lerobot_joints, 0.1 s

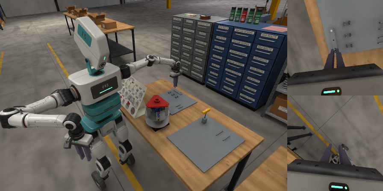R joints 129 66 -121 113 -75 89 -77, 399 -328 1028, 0 0 -100, -86 -50 0, 30. L joints 95 98 -123 37 -68 73 -77, 134 820 857, 0 0 -100, -23 -97 0, 9. Torso joints 385. Base. Camera 1042 -475 1789, -61 56 -56, 70 72 -5
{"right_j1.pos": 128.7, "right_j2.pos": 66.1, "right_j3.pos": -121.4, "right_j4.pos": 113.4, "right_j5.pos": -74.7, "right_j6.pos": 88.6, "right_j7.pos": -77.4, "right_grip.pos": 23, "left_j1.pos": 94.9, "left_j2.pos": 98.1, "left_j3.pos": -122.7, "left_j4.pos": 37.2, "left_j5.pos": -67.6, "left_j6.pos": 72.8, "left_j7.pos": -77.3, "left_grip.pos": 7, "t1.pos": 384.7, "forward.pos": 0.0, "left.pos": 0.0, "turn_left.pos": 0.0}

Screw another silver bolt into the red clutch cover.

{"right_j1.pos": 128.7, "right_j2.pos": 66.2, "right_j3.pos": -121.4, "right_j4.pos": 113.4, "right_j5.pos": -74.8, "right_j6.pos": 88.6, "right_j7.pos": -77.4, "right_grip.pos": 23, "left_j1.pos": 91.5, "left_j2.pos": 104.4, "left_j3.pos": -104.4, "left_j4.pos": 48.4, "left_j5.pos": -81.8, "left_j6.pos": 80.1, "left_j7.pos": -66.9, "left_grip.pos": 0, "t1.pos": 384.7, "forward.pos": -0.3, "left.pos": 0.0, "turn_left.pos": 0.0}
